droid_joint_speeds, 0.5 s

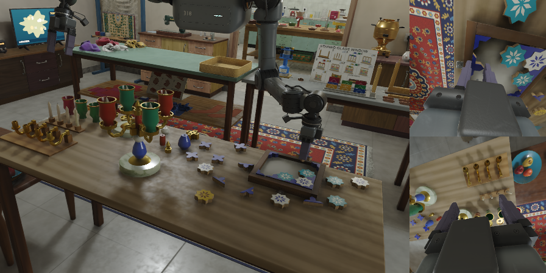R joints 109 92 -102 121 -82 -7 130, 404 -473 357, 31 -3 -95, -19 -98 -3, 94. L joints -10 3 29 102 52 -99 3, 273 492 61, 0 0 -100, 99 -12 0, 30. Torso joints 515. Base. Camera 1406 461 605, -86 -28 -42, -33 94 6

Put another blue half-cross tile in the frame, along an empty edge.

[0.00, 0.00, 0.00, 0.00, 0.00, 0.00, 0.00, 0.00, 0.07, -0.08, 0.08, -0.10, -0.02, 0.12, -0.08, 0.73, 0.000, 0.000, 0.000, 0.000]
